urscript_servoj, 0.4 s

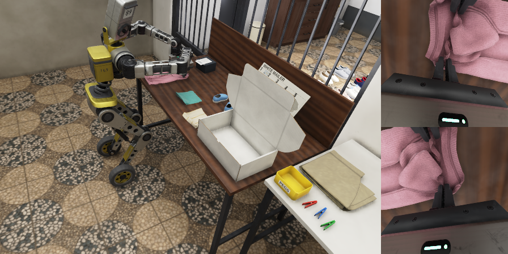R joints 90 16 -98 74 93 -74 -34, 523 -25 798, 7 15 -99, 100 2 7, 3. L joints 93 25 -102 81 96 -71 -35, 521 83 798, 7 -14 -99, -100 -2 -7, 7. Torso joints 289. Base. Camera -378 -1591 1824, 41 64 -64, 87 -48 8
servoj([1.5676, 0.2833, -1.7019, 1.2928, 1.6280, -1.2846, -0.5969]) # right
rq_move(248) # right
servoj([1.6222, 0.4432, -1.7837, 1.4066, 1.6800, -1.2331, -0.6123]) # left
rq_move(239) # left
set_torso([0.289])
set_base([0.000, 0.000, 0.0000])

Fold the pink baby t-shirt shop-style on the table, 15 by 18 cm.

servoj([1.5688, 0.2451, -1.6891, 1.1913, 1.6269, -1.2960, -0.6607]) # right
rq_move(254) # right
servoj([1.6189, 0.4077, -1.7709, 1.3157, 1.6766, -1.2435, -0.6655]) # left
rq_move(238) # left
set_base([0.000, 0.000, -0.0001])
